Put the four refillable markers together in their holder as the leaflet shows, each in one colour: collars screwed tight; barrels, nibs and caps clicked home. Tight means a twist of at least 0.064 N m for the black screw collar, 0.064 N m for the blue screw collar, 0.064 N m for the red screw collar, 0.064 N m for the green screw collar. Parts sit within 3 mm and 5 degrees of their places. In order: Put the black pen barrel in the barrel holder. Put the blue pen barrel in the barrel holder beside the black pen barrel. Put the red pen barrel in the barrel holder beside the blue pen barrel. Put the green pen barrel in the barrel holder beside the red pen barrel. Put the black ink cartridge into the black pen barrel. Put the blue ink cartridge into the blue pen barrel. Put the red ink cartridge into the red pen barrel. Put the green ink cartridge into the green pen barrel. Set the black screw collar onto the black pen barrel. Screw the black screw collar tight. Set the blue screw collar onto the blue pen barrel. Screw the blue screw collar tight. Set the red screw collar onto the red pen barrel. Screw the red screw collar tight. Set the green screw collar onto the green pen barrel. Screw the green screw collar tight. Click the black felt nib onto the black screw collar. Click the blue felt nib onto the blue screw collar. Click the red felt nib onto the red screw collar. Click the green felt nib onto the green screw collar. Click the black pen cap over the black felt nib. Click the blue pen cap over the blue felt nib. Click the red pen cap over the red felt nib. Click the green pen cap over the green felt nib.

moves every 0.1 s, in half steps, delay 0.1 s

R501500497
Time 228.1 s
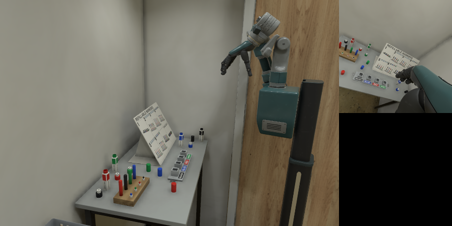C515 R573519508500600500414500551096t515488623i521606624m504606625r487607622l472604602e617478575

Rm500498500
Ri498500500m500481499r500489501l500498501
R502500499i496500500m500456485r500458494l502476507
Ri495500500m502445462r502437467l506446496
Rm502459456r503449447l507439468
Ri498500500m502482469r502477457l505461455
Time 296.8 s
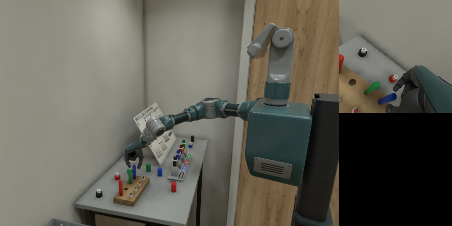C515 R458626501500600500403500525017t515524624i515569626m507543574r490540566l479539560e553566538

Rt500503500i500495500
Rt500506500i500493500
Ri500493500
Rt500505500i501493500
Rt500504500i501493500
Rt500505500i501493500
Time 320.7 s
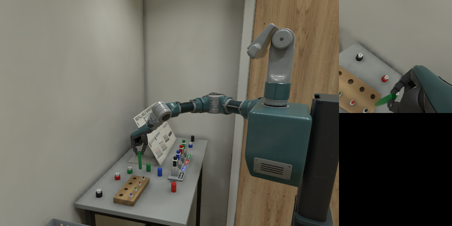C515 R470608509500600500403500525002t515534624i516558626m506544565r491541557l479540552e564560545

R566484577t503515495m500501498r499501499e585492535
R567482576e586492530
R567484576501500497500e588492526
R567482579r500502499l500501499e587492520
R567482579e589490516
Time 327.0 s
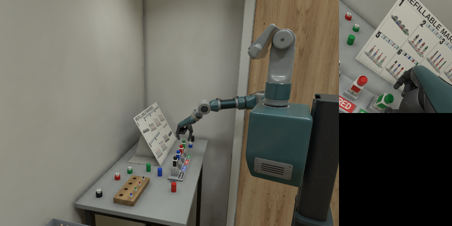C515 R521619572497600502403497525026t515519624i515575626m506543574r490540566l479540559e627559550

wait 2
R500494496
R498474492
R489456486
R467460464
R442480439
R426500425e432504516
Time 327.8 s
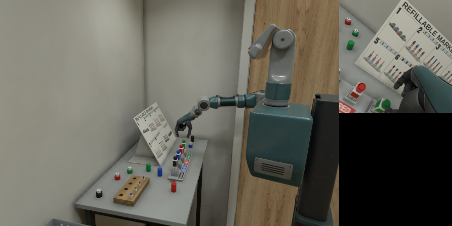C515 R517612567497600502403497525026t515519624i515575626m506543574r490540566l479540559e622559552

R423512423e424504514
R424514422
R426516421499500498500
R424514422
R424516422
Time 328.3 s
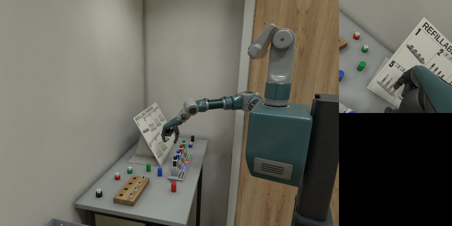C515 R497616547499600501403498525026t515519624i515575626m506543574r490540566l479540559e601562554

R424516422e411512493
R424516422
R425514424
R425516424
R425514424
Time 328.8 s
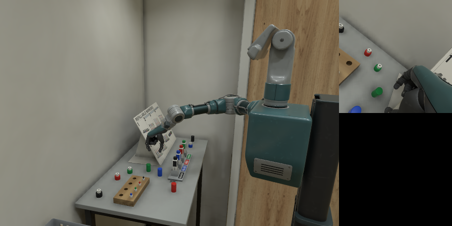C515 R475620526499600501403499525026t515519624i515575626m506543574r490540566l479540559e577566550

R424514422e407510463
R424514422500500500500
R424514422
R424516422
R424516425e416510439
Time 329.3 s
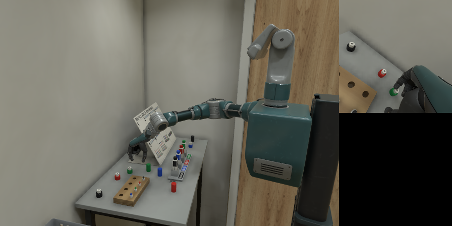C515 R455625506499600500403499525026t515519624i515575626m506543574r490540566l479540559e554570538

R425516424
R424514425
R424514422500500500500
R424514422
R425514424e434506402
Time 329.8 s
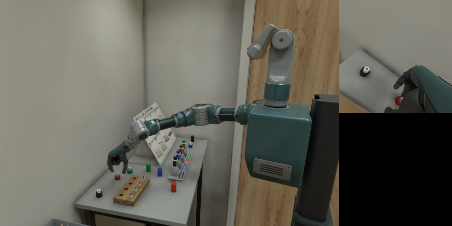C515 R435629486500600500403500525026t515519624i515575626m506543574r490540566l479540559e534572517

R430516430e441502400
R447520448
R470526467
R487518487
hold
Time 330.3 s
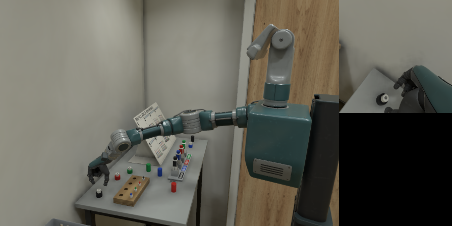C515 R423634475500600500403500525026t515519624i515575626m506543574r490540566l479540559e525574499

R502500499
hold
hold
hold
R503520501
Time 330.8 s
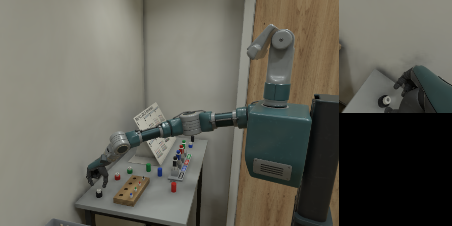C515 R423635475500600500403500525026t515519624i515575626m506543574r490540566l479540559e525574499

R504540502
R503550501
R502542499
R502526499
hold
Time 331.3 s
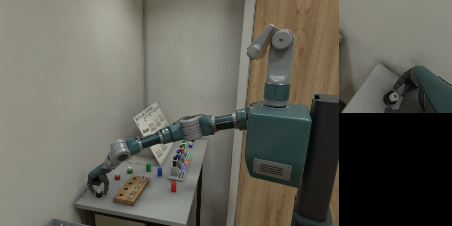C515 R423645475500600500403500525026t515519624i515575626m506543574r490540566l479540559e525580496

R502500499
hold
Rt500502500i500497500
Rt500505500i500495500
Ri500495500
Rt500504500i500494500
Rt500503500i500494500
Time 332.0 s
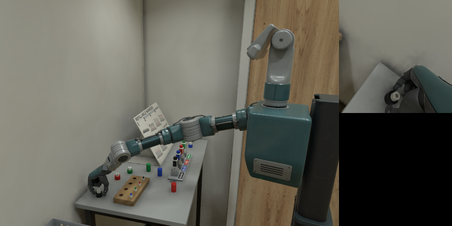C515 R423645475500600500403500525018t515523624i515570626m506543574r490540566l479540559e525580496

Rt500503500i500494500
R503498498t500503500i500494500
Rt500504500i500494500
Rt500501500i500497499
Rt500506499i501493498m500500499r500500499
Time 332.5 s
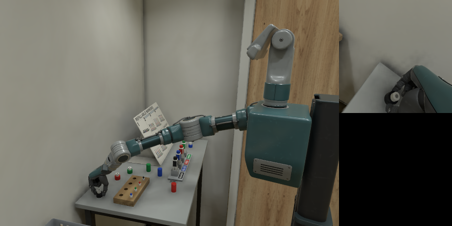C515 R423645475500600500403500525013t515526624i515564626m506543574r490540566l479540559e525580497

Rt501513497i502488496m500500497r500500497l500500497
Rt501517495i502485495
R502494499m500500497r500500497
R507474500t501516496i503484495m500500497r500500497l500500498
R515452505m500500497l501501498
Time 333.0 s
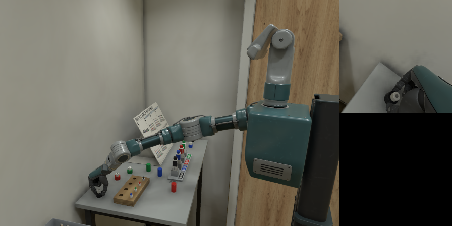C515 R423644475500600500403500525011t515527624i515563625m507544571r490540562l479540556e525579498

R542442519m500500497r500500497l501501498
R572448534m500500497r500500497l500501498e543472598
R593458544e555472607
R599466547m500500497r499501498l500500498
R601470546
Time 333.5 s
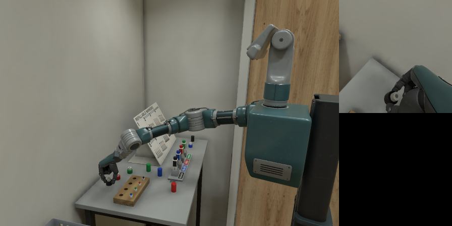C515 R441631484499600500403499525011t515527624i516563626m507544566r490540558l479541553e537572521

R599472547m500501497r500501499l500501498
R598472546
R598472546r500501499
R600472545500500496500e585476563
R600472545
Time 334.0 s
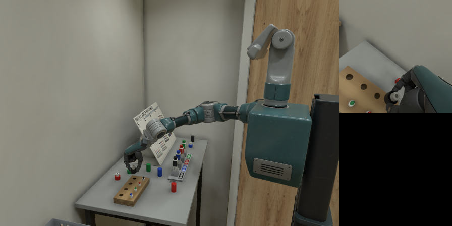C515 R466623497499600500403499525012t515527624i516563626m507545563r490542556l478542551e558569540

R598472546t502516496r500501499
R599472547
R599472547
R598470546
R595470545e608474523
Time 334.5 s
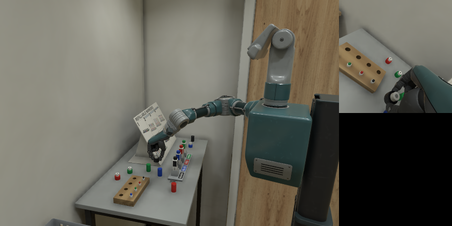C515 R491616510500600500403500525012t516527624i516563626m507545563r490543556l478542551e584564552

R590476541499500498500
R570492530
R546506519
R521510508
hold
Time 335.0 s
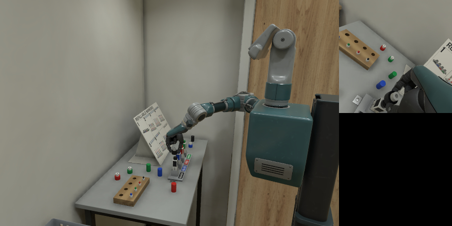C515 R507614517500600500403500525012t516527624i516563626m507545563r490543556l478542551e602561554

hold
hold
hold
R502504499
R502508499
R499510498
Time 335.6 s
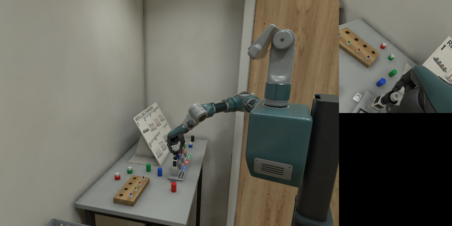C515 R507615518500600500403500525012t516527624i516563626m507545563r490543556l478542551e603562554

R499510498501500502500
R501510497
R502510496
R501508497
R499508498
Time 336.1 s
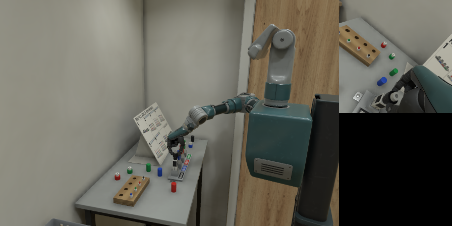C515 R507618518500600500403500525012t516527624i516563626m507545563r490543556l478542551e603563554

R501508497
R501510497
R501510497
R501508497
hold
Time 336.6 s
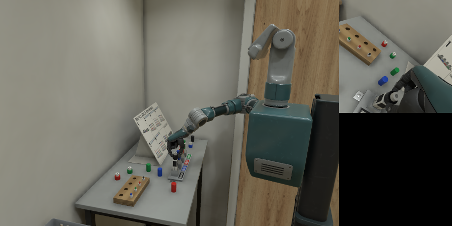C515 R507620518500600500403500525012t516527624i516562626m507545563r490543556l478542551e602564554

R501504497
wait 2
Rt501509498i501492498m500500501r500500501l500500501
Rt500496500i500504500m500500502r500499502l500499502
Rt498495500i501505500m500500503
Rt493497500i507503500m500500503r500499502l501499502
Rt487502500i512498500r500500502
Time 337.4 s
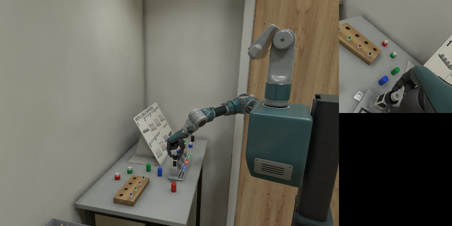C515 R507621518500600500403500525018t513523624i518567626m507545566r490542558l478541553e602564554

Rt485507500i514493500m500500502r500500502l501500502
Rt490508500i509492500
Rt500510500i501490499m500500502r500500501
Rt509514499i493486496r500500501
Rt513516497i491484494l500500501
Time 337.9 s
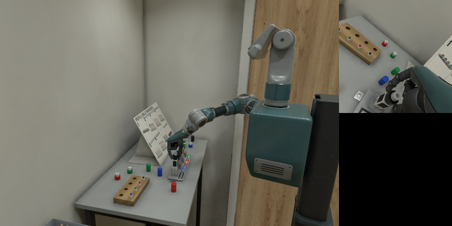C515 R507621518500600500403500525003t502533625i531557626m507545569r490542560l479541555e602564554

Rt514510499i492487495
Ri492487495r500500501
Rt514509498m500500501
Rt514511497i492486494
Rt513513495i492486493
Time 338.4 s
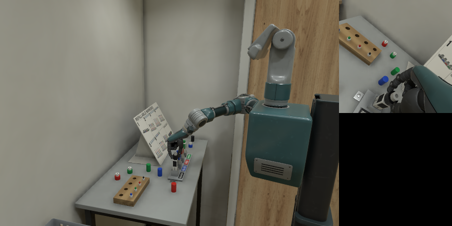C515 R506621518500600500403500525007t507530625i527559626m507545569r490542562l479541555e602564554

Rt513515495
Rt511517494i494484493
Rt510518494
hold
Rt501500499i499501500
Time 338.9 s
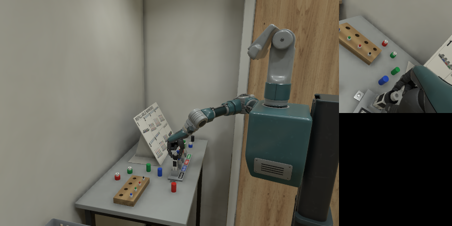C515 R507621518500600500403500525012t518527625i516562625m507545570r490542562l479541556e602564554

Rt499497499i499505500
Rt498496500
Rt495498500i504503500
Rt488501500i510500500
Rt484505500i515495500
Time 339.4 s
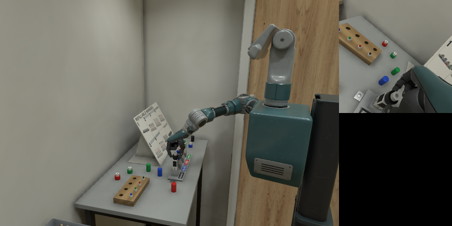C515 R507621518500600500403500525018t513523624i520566626m507545570r490542562l479541556e602564554

Rt486508500i513493500
Rt495509500i506491499
Rt505513499i496488497
Rt512515498i491484495
Rt514510499
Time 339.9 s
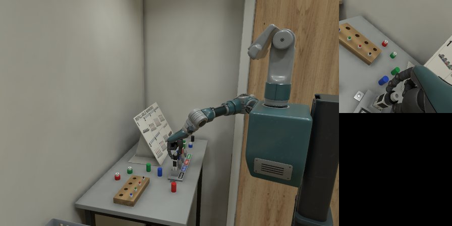C515 R507621518500600500403500525002t502534624i530557625m507545570r490542562l479541556e602564554

hold
Rt513510498i492487495
Rt513511497i492486494
Rt513512496i492486494
Rt513514495i493485493
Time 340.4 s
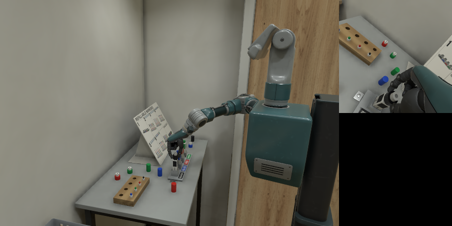C515 R506621518500600500403500525009t509528625i525560626m507545570r490542562l479541556e602564554

R502500496t512516494i493485493
Rt511518494
Ri498483494
Rt503500499i498501500
Rt501498499i498503500
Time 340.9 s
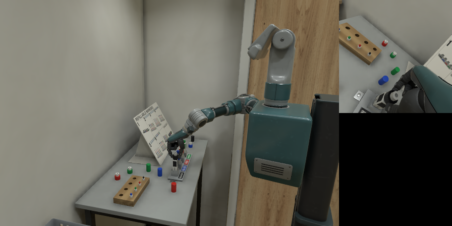C515 R507621518500600500403500525013t517526625i516562626m507545570r490542562l479541556e603564554

Rt501496500i499505500
Rt498497500i501503500
Rt491499500i508501500
Rt485504500i514497500
Rt484508500i515493500
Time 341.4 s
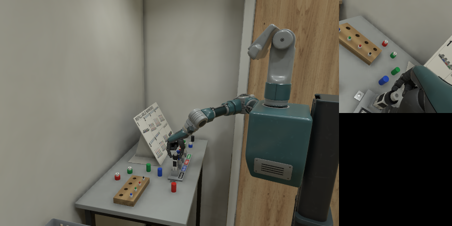C515 R507621518500600500403500525016t506524625i526565626m507545570r490542562l479541556e602564554

R501500497t491509500i508492500
Rt501511499i499489498
Rt510514499i492485496
Rt513515498i491483494
Rt514509499i493487495
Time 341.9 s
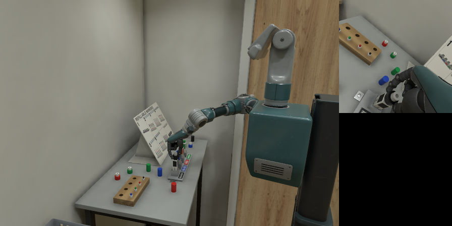C515 R507621518500600500403500525002t503534625i530557626m507545570r490542562l479541556e602564554

Ri492487494
Rt514510498i491487494
Rt513511496
Rt513513495i492485493
Rt513515494i493485493
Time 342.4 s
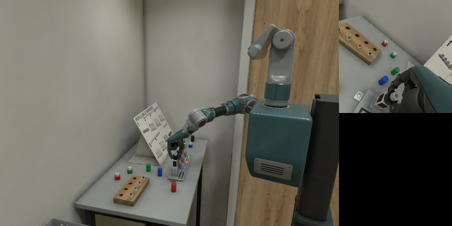C515 R507621518500600500403500525010t510528625i522561626m507545570r490542562l479541556e602564554

hold
Rt510518494i498483494
hold
Rt502499500i497502500
Rt500496500i498505500
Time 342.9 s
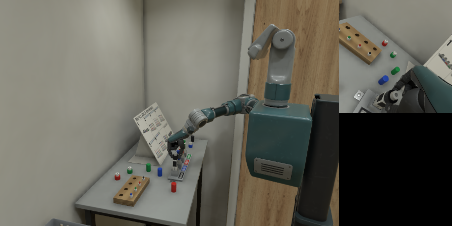C515 R507621518500600500403500525014t518526625i515563626m507545570r490542562l479541556e603564554

Rt499496500i500505500
Rt494498500i506503500
Rt487502500i512498500
Rt484506500i515494500
Rt488508500i511492500
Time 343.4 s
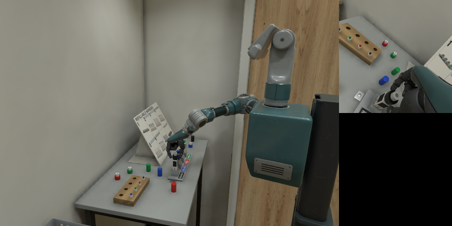C515 R507621518500600500403500525013t503526625i529563626m507545570r490542562l479541556e602564554

Rt497510500i503491499
Rt507513499i495487497
Rt512516497i491484494
Rt514509498i492487495
Ri492487495
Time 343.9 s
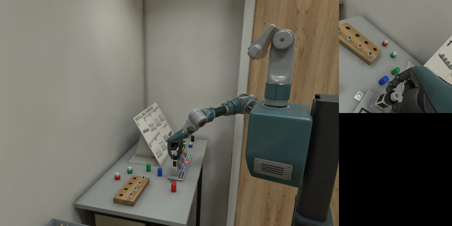C515 R507621518500600500403500525004t504533625i529558626m507545570r490542562l479541556e602564554

Rt513509498
Rt513512497i493486494
Rt513513496i493486493
Rt513515495i492486493
Rt513516494
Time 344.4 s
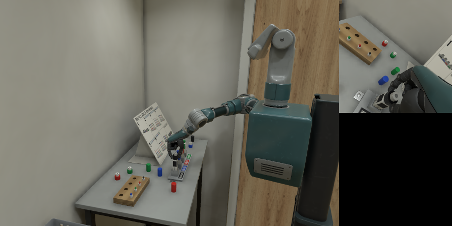C515 R507621518500600500403500525011t511527625i521561626m507545570r490542562l479541556e602564554

Ri495484494
Rt509518494
Rt502500500i497501500
Rt501497500i499504500
Rt500496500i499505500
